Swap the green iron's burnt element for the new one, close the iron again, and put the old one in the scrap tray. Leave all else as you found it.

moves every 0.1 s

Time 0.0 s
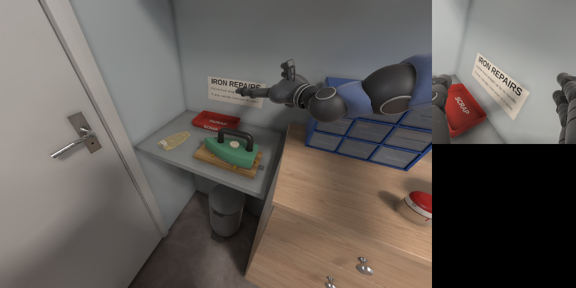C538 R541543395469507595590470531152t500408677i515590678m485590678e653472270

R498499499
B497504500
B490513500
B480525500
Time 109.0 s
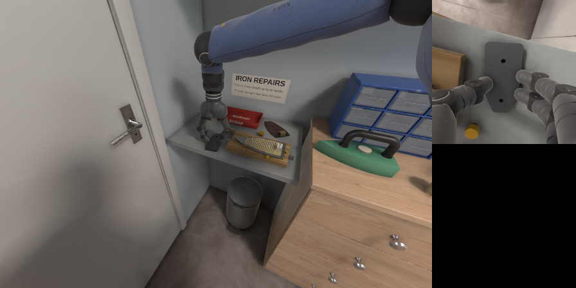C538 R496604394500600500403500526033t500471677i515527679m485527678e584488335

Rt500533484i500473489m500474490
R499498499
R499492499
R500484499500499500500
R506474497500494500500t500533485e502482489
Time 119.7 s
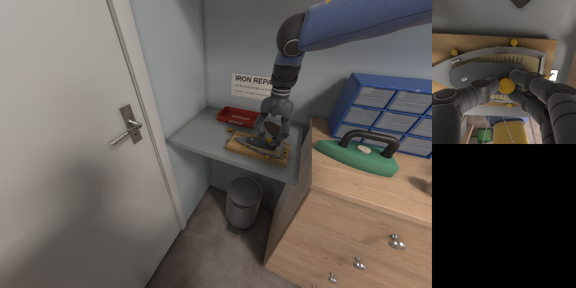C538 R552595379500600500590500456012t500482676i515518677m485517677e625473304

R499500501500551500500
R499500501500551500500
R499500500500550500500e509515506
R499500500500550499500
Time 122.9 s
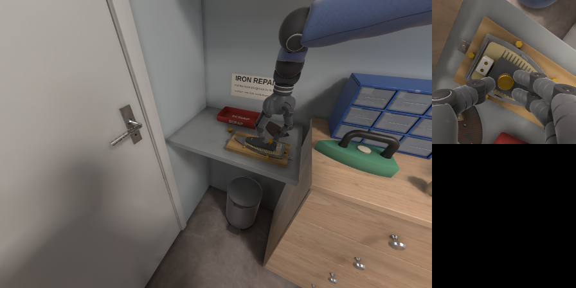C538 R553593379500600500400500495025t500475676i515523678m485523678e628476304

R499499501500454500500
R498499501500456500500
R497499500500455500500
R498498500500452500500
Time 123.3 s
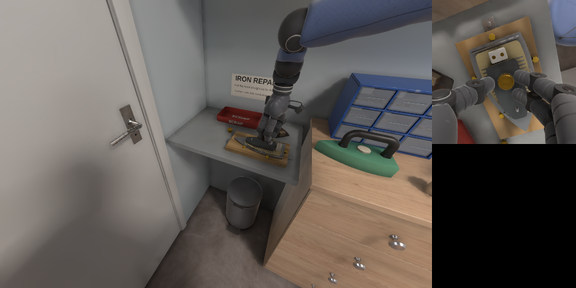C538 R553593380500600500426500433026t500475676i515523678m485524678e626473304

R498498500500451500500e492490496
R497499500500451500500
R497499499500451500500e491489496
R497499499500451501500
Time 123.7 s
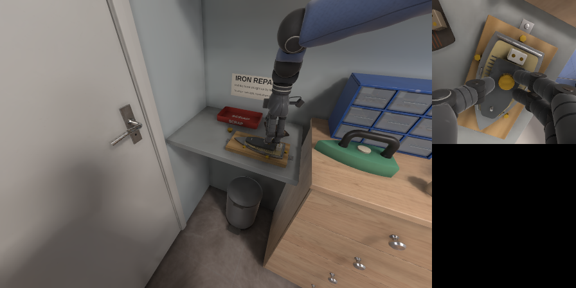C538 R552593380500600500500500400026t500475676i515523678m485524678e622468302

R498499499500451501500e490489495
R498499499500451500500
R497498499501452500500
R498498499501452500500e489488495
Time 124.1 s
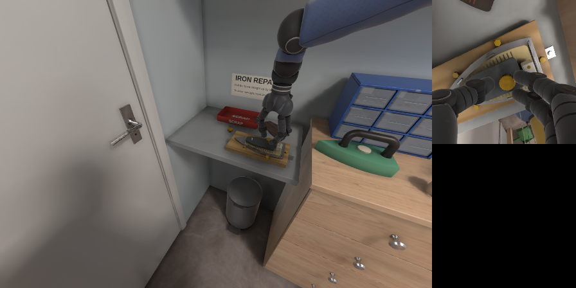C538 R552592380500600500567500426026t500475676i515523678m485524678e617462299

R499499498500451500500
R498498498500451500500
R498499498500451500500e488489495
R499499498500451500500
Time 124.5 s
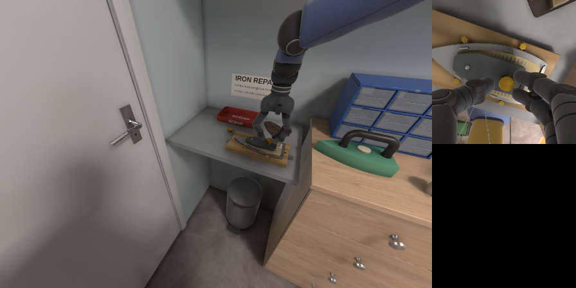C538 R551593379500600500598500482026t500475676i515523678m485524678e611457297

R499499498500451500500e486489495
R500502497500450501500
R499503498500449500500t500506500i500496500m500494500e485491497
R500504498500449500500t500509500m500491500
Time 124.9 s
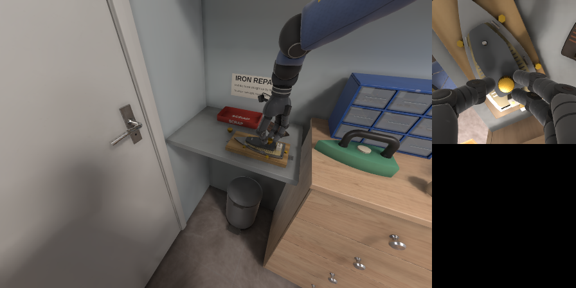C538 R552594379500600500584500554025t500475676i515523678m485523678e604452294

R500503499500457500500t500504500m500496500e485492499
R499501499500476500500t500504500i500496500m500501500
Rt500499500i500496500
Ri500500501
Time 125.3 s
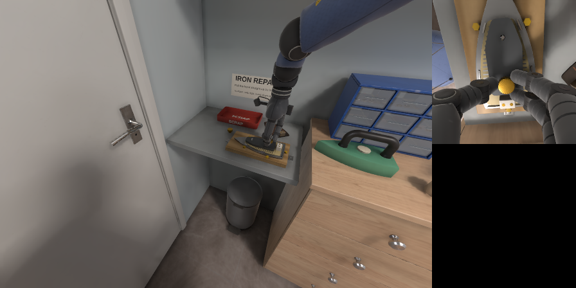C538 R552595378500600500556500583017t500480677i515519678m485521678e600449294

Rt500506498i500497499m500493499
R499500499500508500500t500513495i500493497m500489497e511508505
R498499500500527500500t500516494i500490496m500487496
R498499501500543500500t500514494
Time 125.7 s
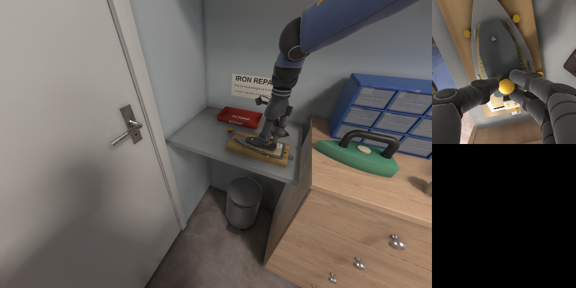C538 R552595378500600500570500572014t500482676i515518677m485519678e604452295

R498499501500549500500t500515494i500490496m500487495
R498499501500551500500t500518492i500488495m500484494
R498499501500550500500t500520491i500486494m500483493
R498499501500550499500i500486495e513514507
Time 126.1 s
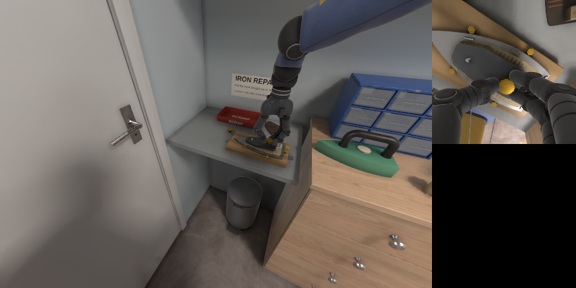C538 R552595379499600500600501505013t500482676i515517677m485518678e612458298

R499499500500550499500
R499499500500550499500
R499499500500549500500e513514507
R499499500501550500500
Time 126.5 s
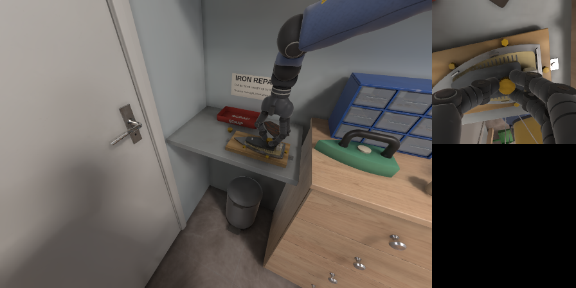C538 R552595380500600500576500435012t500483676i515517677m485518678e617463300

R499499500500550500500
R499499500500550500500e512515507
R499499500500550500500
R499499499500550499500
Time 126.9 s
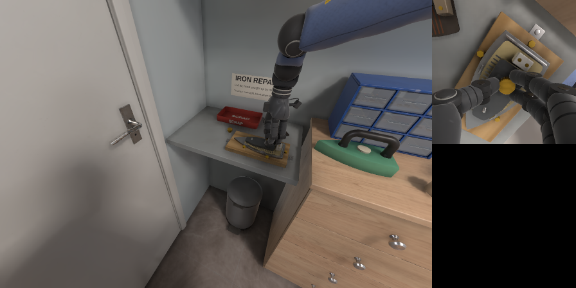C538 R553595380500600500501500400012t500483676i515517677m485518678e623469303

R499499499500550499500e509514507
R499499499500549500500
R498499499500549500500e510513505
R498499499500549500500
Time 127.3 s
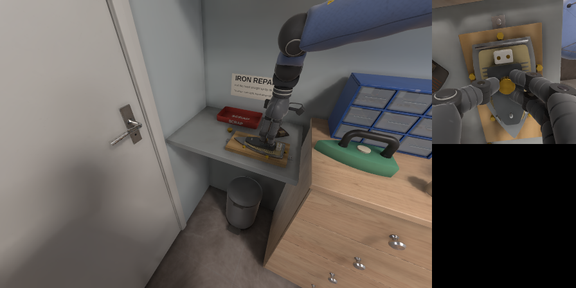C538 R553595380500600500433500426012t500483676i515517677m485518678e627475305

R498499499500549499500e508513505
R498499499500548500500
R498499499500548500500e508512504
R498499499500548500500
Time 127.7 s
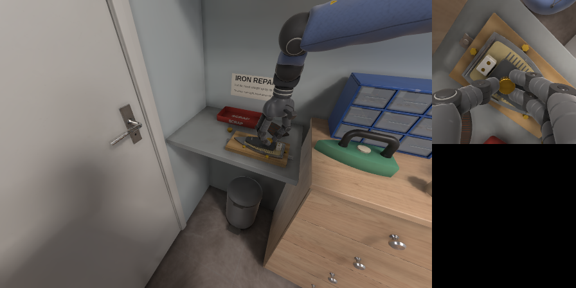C538 R553595379500600500401500489012t500483676i515517677m485518677e630480306

R497499499500548499500
R497499499500547499500e505511505
R497499499501547500500
R497499499501548500500e506511504
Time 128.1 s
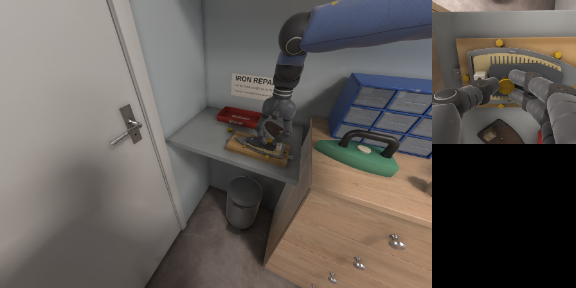C538 R553595378500600500418500557012t500482676i515516677m485518677e633485308

R498499500500548500500
R497499500500547500500e503511505
R497499500500543500500t500513495i500491497m500489496
R498499500500528500500t500503499i500498499m500498499e500501501
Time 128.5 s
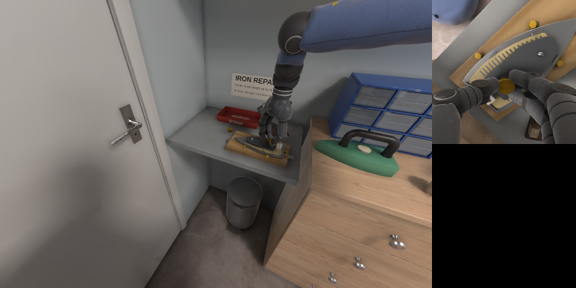C538 R553595378500600500465500594012t500482676i515516677m485518677e635489310

R499498500500507500500t500499500i500501500m500501500e494487496
R499495500500484499500t500498500i500503500m500503500e491481493
R500491500500467500500t500497500i500504500m500504500e493484492
R500491500500458500500i500504500m500504500e495487493
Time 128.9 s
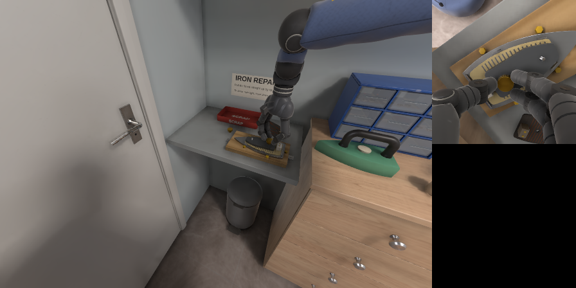C538 R553594378500600500451500587019t500479677i515519677m485520677e632482307

R500496500500454500500t500498499m500502500e495489495
R499499501500452500500t500498500i500503500m500502500e495490496
R499499501500451500500t500498500
R499498501500452500500e495491496
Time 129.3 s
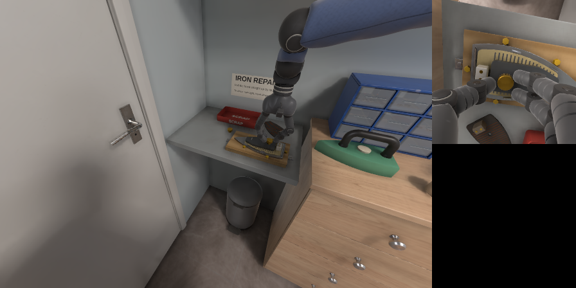C538 R553593379500600500403500525024t500476676i515523678m485523678e629477305

R499498500500454500500t500498500
R499499500500456500500e499499500
R498499501500455500500
R498499501500453500500e495493498
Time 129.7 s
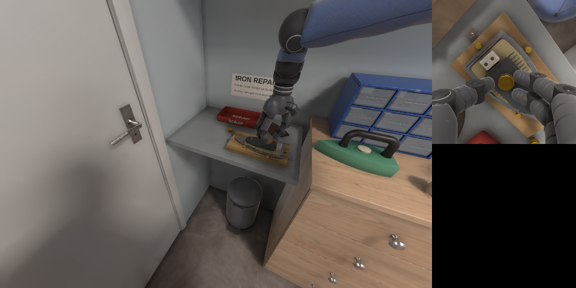C538 R553593379500600500409500458026t500474676i515523678m485523678e627474304

R498498501500451500500
R498498500500451500500i500501500e492489496
R497499500500451500500
R498499500500451500500e491489496
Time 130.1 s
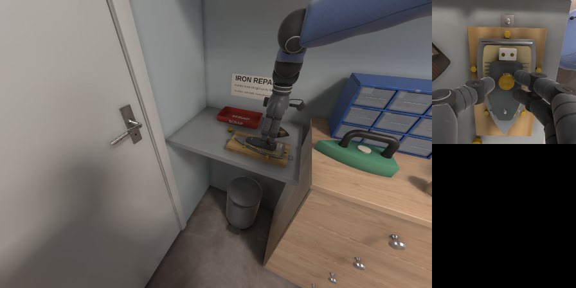C538 R553593380500600500462500407027t500474676i515524678m485524678e623469302

R498499499500451500500
R497498499500451501500e490489496
R497499499500452501500
R497499499500452500500
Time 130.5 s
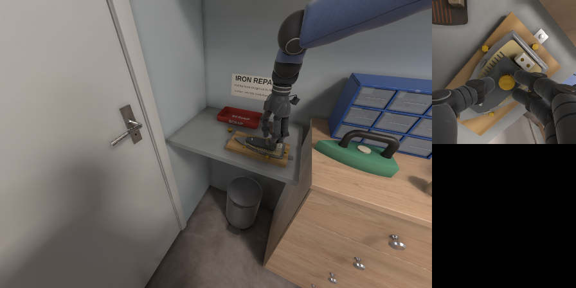C538 R552593380500600499534500406027t500474676i515524678m485524678e618464300

R498499499501451500500e487488495
R498498499501451500500
R498498498500451500500
R498498498500451500500e487489496
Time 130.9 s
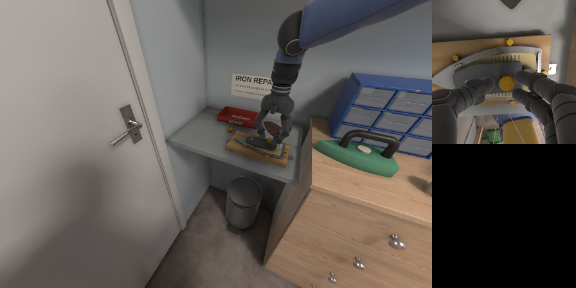C538 R552593380500600500589500454027t500474676i515524678m485524678e612458298

R499499498500451500500
R499498498500451500500e486489494
R499500497500451500500
R499501498500450500500e485490496
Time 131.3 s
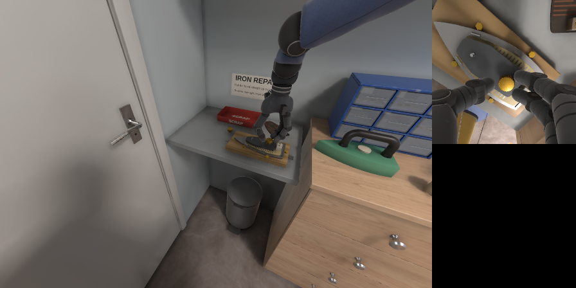C538 R552593379500600500599500517027t500474676i515524678m485524678e606452295

R500504498500449501500t500505500i500495500m500495500
R500504498500449500500t500501500i500501500m500500501e483491499
R500504498500455500500t500506498i500496499m500496499e483492499
R499501499500474500500t500504500i500496500m500496500
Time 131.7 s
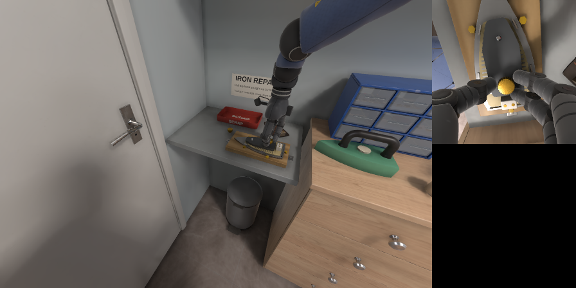C538 R552596378500600500558500582020t500478675i515522677m485521678e598448293

Ri500497501m500495500
Rt500499501i500497501m500501500
Rt500497501i500496501m500502500
R498499499500506500500t500501500i500499500m500498500e509507505
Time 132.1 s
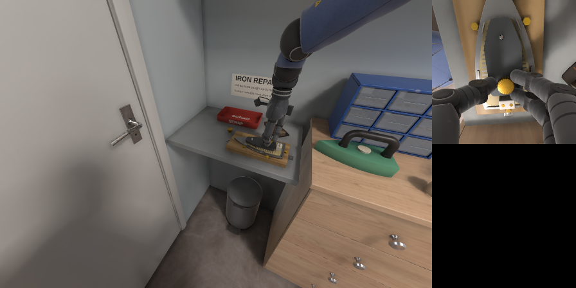C538 R552595378500600500557500582019t500478677i515518679m485521678e598448293

R498499500500525500500t500509497i500494498m500492498
R498499500500542500500t500515494i500490495m500487496
R498499500500549500500t500518492i500486494m500484494
R498499500500550499500t500519492i500486494m500483494
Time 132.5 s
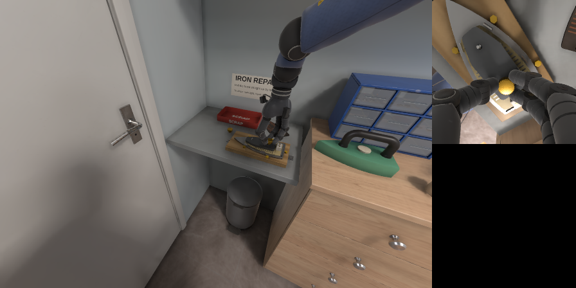C538 R552596379500600500590500543013t500482675i515516677m485519678e606453295

R498499500500550499500
R498498501500550500500e515514508
R498498501500550500500
R499499500500550500500m500483493
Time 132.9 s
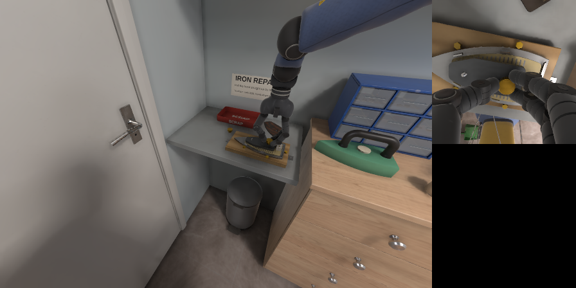C538 R552596379500600500592500460012t500483675i515517677m485519678e612459299

R499499500500550500500e515515507
R499498500500550499500
R499498500500549499500
R499499500500549500500e514516506
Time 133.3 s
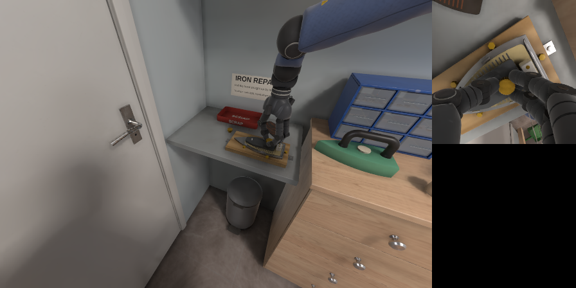C538 R552596380500600500540500408012t500482675i515516677m485518678e618465301

R499499500501550500500
R499498500500550499500e511514506
R499498500500550500500
R498499499500550500500e511514506
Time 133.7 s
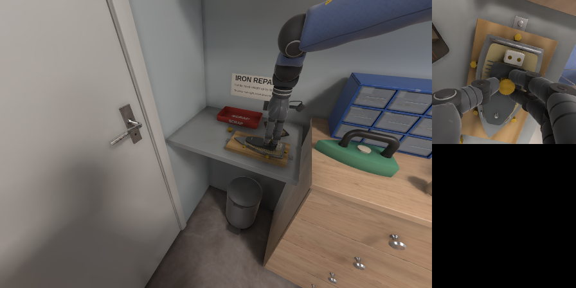C538 R553595380499600500467500406012t500482675i515516677m485518678e624471303

R498499499500550500500
R498499499500549499500
R498499499500548499500e508512505
R498499500500548500500
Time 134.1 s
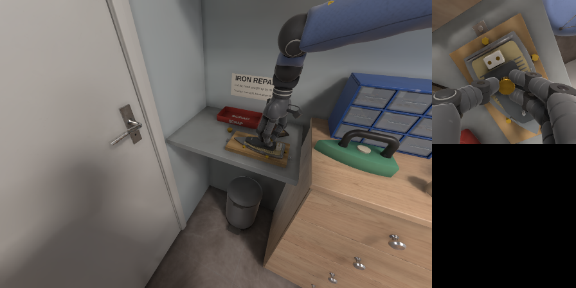C538 R553596379500600500412500453012t500482676i515516677m485518678e628476305

R498499499500548500500e508512505
R498499499500548500500
R498499500500548499500
R498499500500547499500e506512504
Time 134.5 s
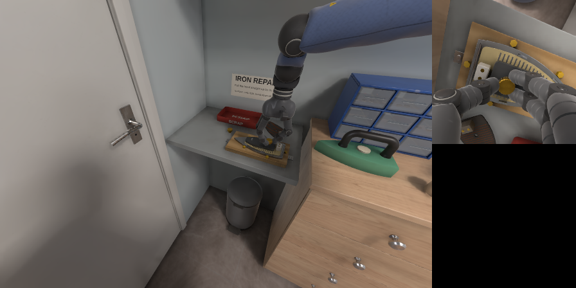C538 R553596379500600500403500523012t500482676i515516677m485518678e631481307

R497499500501547500500
R498499500501548500500e506511504
R498499500500548500500
R497499500500548500500e504511505
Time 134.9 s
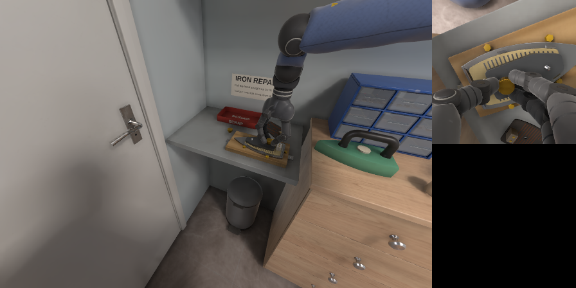C538 R553596378500600500442500582012t500482676i515516677m485518678e634486309

R498499500500544500500t500513495i500491497m500488496
R498498500500529500500t500504499i500497499m500497499e500502501
R499497500500510499500t500499500i500501500m500501500e494489497
R499495500500486499500t500498500i500502500m500502500e491481493
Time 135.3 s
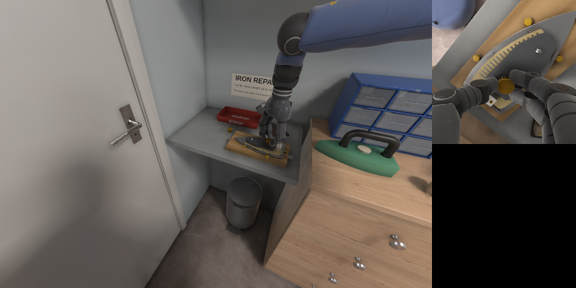C538 R553595378500600499473501596015t500481676i515517678m485519678e633485309

R500491500500468500500t500497500i500504500m500503500e493482492
R500491500500459500500t500497500i500504500m500504500e495486493
R500496501500454500500t500498500m500503500e495489495
R499499501500452500500t500498500i500503500m500502500e495491496
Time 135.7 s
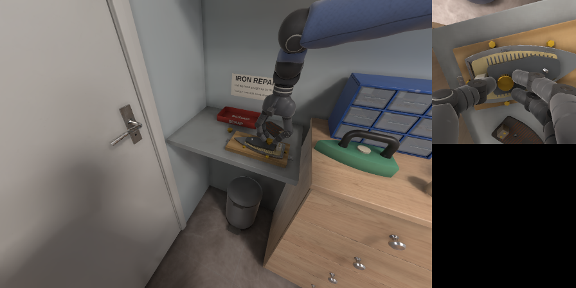C538 R553593379500600500419500559023t500477676i515521678m485523678e630478306

R500499501500451500500t500498500m500501500
R499498500500452500500i500502500m500501500
R499499500500454500500
R499499501500456500500
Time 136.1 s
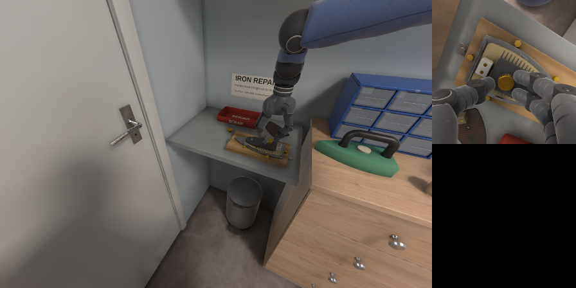C538 R553593379500600500400500492026t500475677i515523678m485524678e627475304

R498498501500455500500
R498498501500453500500e493492497
R498499500500452500500
R498499500500451500500e491489497
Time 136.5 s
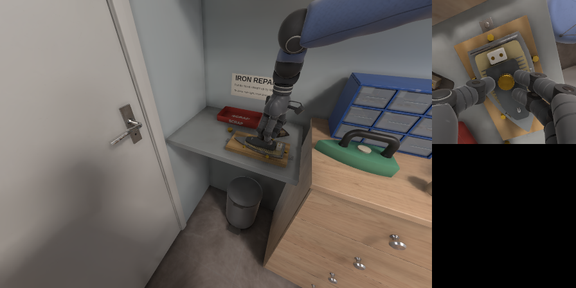C538 R553593380500600500423500436026t500475677i515523678m485524678e624471303

R498499500500451500500
R497498500500451500500e490489496
R497499500500451500500
R497498500500451500500e489488495
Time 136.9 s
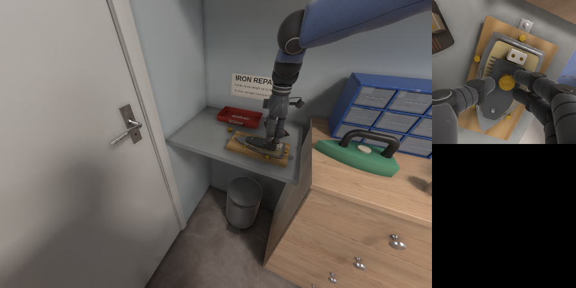C538 R552593380500600500496500400026t500475677i515523678m485524678e619465301

R497499499500451501500
R498498498500451500500e489488495
R498499498500451500500
R497498499500451500500e487488495
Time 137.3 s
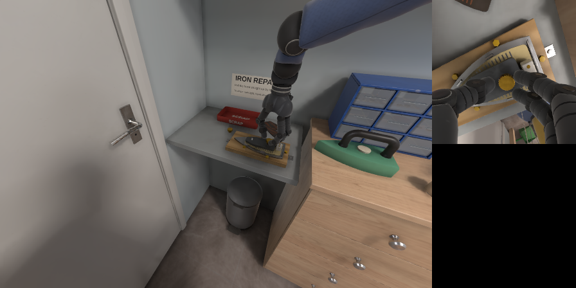C538 R552593380500600500565500424026t500475677i515523678m485524678e614460299

R498499499500451500500
R498499498500451500500e486488495
R499498498500452501500
R499498498500451501500e486489495
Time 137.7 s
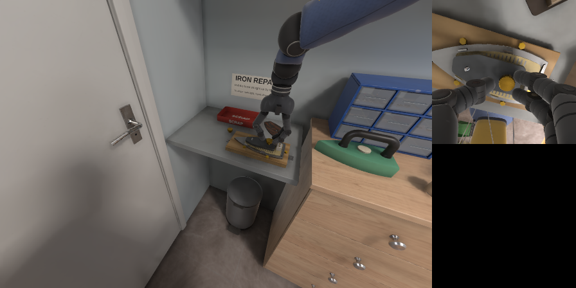C538 R552593379500600500598500478026t500475677i515523678m485524678e608454296

R499499498500451500500
R499501497500450500500
R500504497500449500500t500505500i500496500m500495500e484491497
R500505498500449500500e482491498
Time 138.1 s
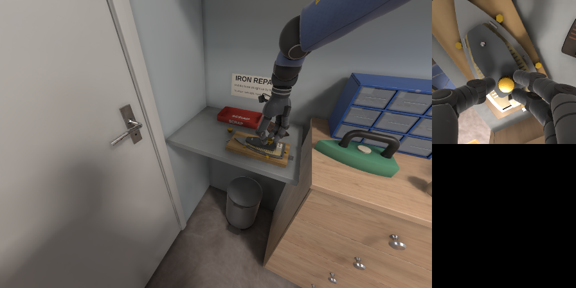C538 R552594379500600500586500551025t500476676i515523678m485523678e600449293

R500504499500454500500t500505500m500495500e484493499
R500501499500472500500t500505500i500496500m500499500e491497500
Rt500500501i500496500
Rt500499500i500496500m500501500
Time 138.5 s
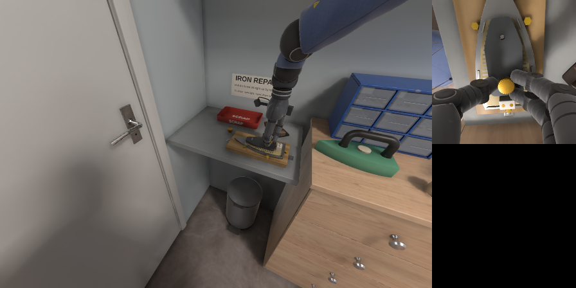C538 R552596378500600500556500583017t500480677i515519678m485520678e595446293

Rt500506498i500497499m500495499
R498499500500505500500t500514495i500493497m500490497e509506505
R497499500500524500500t500512496i500495498m500492498e539526514
R497499501500543500500t500512495i500493497m500491497e564548523
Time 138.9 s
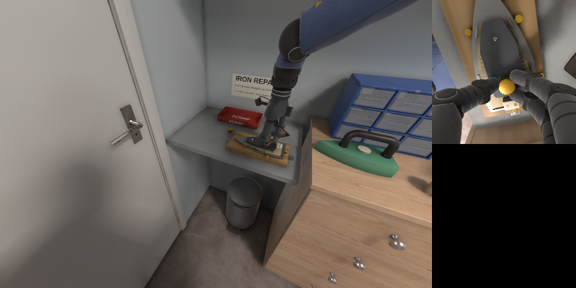C538 R552596379500600500574500567014t500482677i515518678m485519678e603451295

R499499501500550500500t500512495i500491497m500488496e560551523
R499499501500550500500t500515493i500489496m500486495
R497499501500550499500t500518491i500488495m500486494
R497499501500551499500t500520490i500487495m500484494
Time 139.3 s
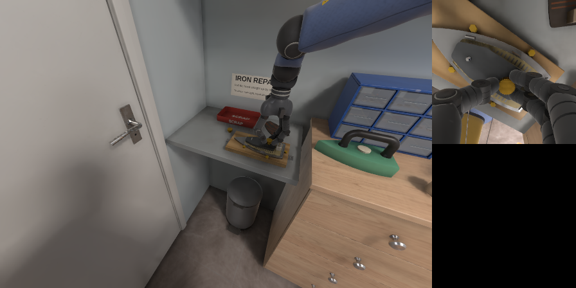C538 R551596379500600500600500508013t500482676i515517677m485519678e619466301

R499499501500550499500t500519491
R499498501500549500500e511514506
R499498500500549500500
R499498500501548500500
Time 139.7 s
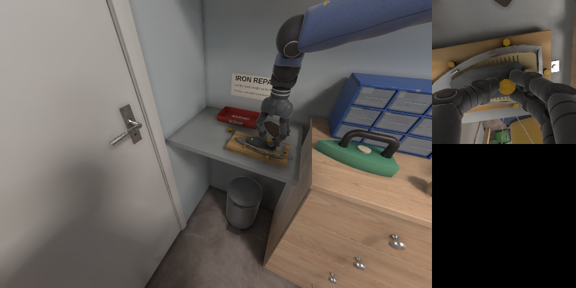C538 R552596380500600500573500431012t500483676i515517677m485519678e624472304

R499498500501548499500e510514506
R499498500500548500500
R499499500500548500500e508513505
R499498499500546500500e503505502
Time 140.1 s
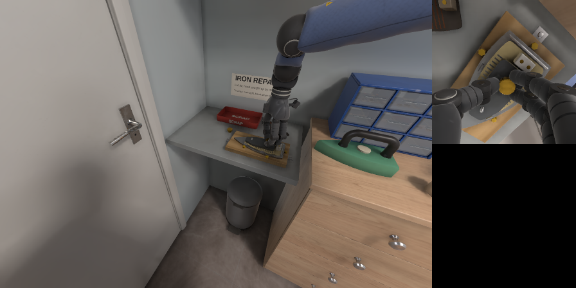C538 R552596380500600500518500402012t500483676i515517677m485519678e628477306

R499498499500544500500e502503501
R499499499500545500500
R499498499501547499500
R498498499501548499500e507512505
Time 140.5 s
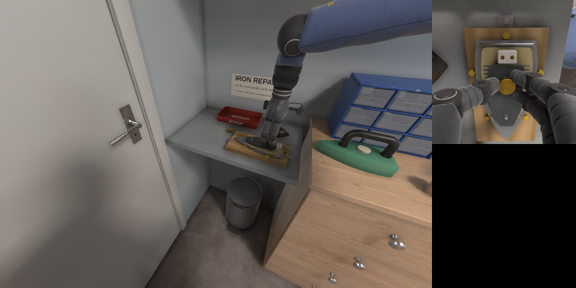C538 R553596380500600500443500418012t500483676i515517677m485518678e630480307

R498499499500548500500
R498499499500548500500e507512504
R498499499500548500500
R498498499501548499500e506511504
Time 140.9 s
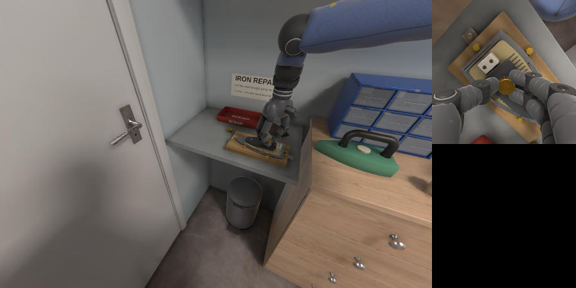C538 R553596379500600500403500476012t500482676i515517677m485518678e633485308

R498498499501548499500
R498499499500548500500e505511504
R498499500500549500500
R498499500500549500500
